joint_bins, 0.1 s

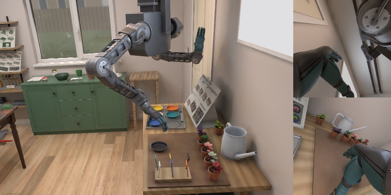R joints -12 71 -72 124 -44 -57 111, 192 -276 994, 8 0 -100, 100 -1 8, 96, tips 15 -19 119, 21 110 122, 4 113 122, -12 113 118. L joints -48 16 16 138 -2 71 77, 235 227 1481, 34 -84 42, -1 -45 -89, 96, tips 15 12 123, 21 -106 124, 4 -106 125, -13 -107 122. Torso joints 676. Base. Camera 893 -1374 1688, -54 77 -36, 83 56 -4

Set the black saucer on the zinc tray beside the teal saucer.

131 137 132 123 126 142 135 255 128 128 128 128 128 128 128 128 128 128 128 128 128 128 128 128 128 128 128 255 128 128 128 128 128 128 128 128 128 128 128 128 128 128 128 128
